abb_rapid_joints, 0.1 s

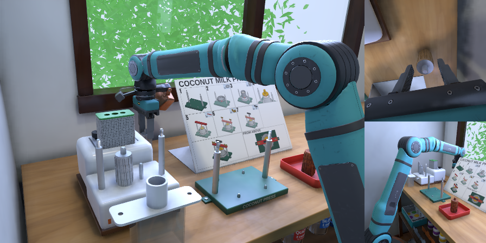R joints -14 21 79 0 80 101, 844 191 898, 0 0 -100, 100 5 0, 54. Camera -53 550 1265, 83 -46 -32, -48 -88 2
MoveAbsJ [-13.8,20.9,79.3,-0.3,79.6,101.1], vmax, fine, tool0;
g_MoveTo 54.2;

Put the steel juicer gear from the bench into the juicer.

MoveAbsJ [-13.8,21.1,81.1,-0.3,77.5,101.1], vmax, fine, tool0;
